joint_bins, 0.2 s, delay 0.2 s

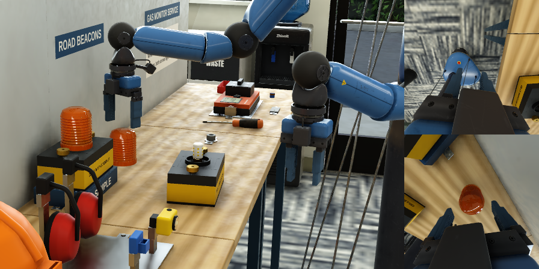R joints 8 32 67 0 -98 -36, 618 -291 970, 0 0 -100, 47 -88 0, 90. L joints 9 -6 119 0 -113 36, 379 264 972, -1 0 -100, 71 -71 0, 43. Torso joints 807. Base. Camera 1061 1412 1426, -35 -90 -27, -93 36 3

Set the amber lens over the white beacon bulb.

128 130 107 128 147 128 243 128 128 128 128 128 128 116 128 128 128 128
